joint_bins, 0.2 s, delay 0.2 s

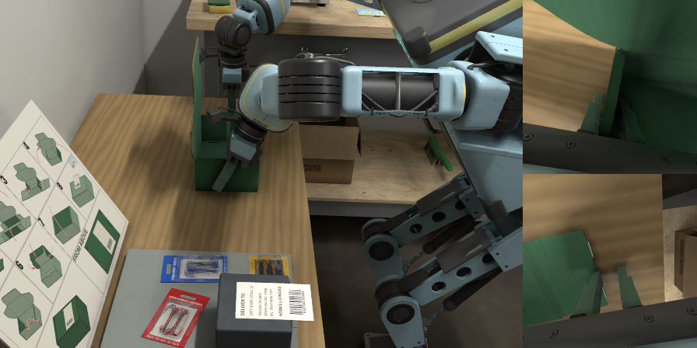R joints 130 47 -116 96 91 -70 46, 538 -298 736, -1 -4 -100, 2 -100 4, 23. L joints 131 18 -120 105 -119 73 -85, 551 97 743, 45 18 -87, 2 -98 -19, 21. Torso joints 308. Base. Camera 496 1166 1450, -3 -84 -54, -100 0 5

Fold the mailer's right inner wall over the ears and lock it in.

128 127 128 127 129 127 128 40 129 128 128 128 128 128 128 41 128 128 128 128
